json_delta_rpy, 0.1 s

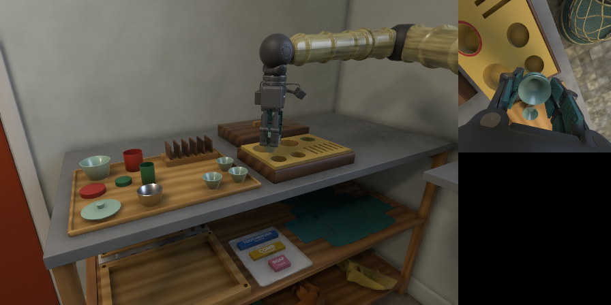R 564 -355 116, 1 0 -100, -10 100 0, 51. Camera 380 364 349, 38 -86 -36, -92 -40 -1

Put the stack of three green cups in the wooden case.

{"arm": {"position": {"x": -5.6, "y": -2.6, "z": -3.8}, "grip": 0.41}}
